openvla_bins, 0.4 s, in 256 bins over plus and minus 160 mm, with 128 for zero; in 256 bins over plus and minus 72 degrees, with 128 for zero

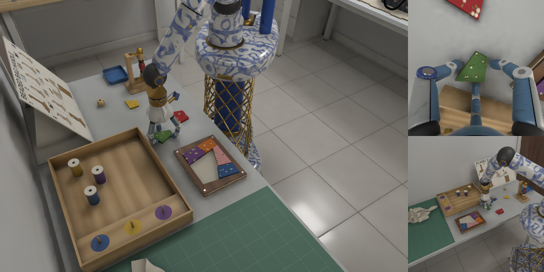R -148 -6 1137, 0 71 71, 43 64 -64, 60, tips 0 -38 147, 33 19 147, -33 19 147. Base. Camera 808, 0 -71 -70

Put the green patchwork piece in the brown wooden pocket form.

128 130 129 128 128 128 98 128 131 128 125 126 128 130 127 128 128 128 128
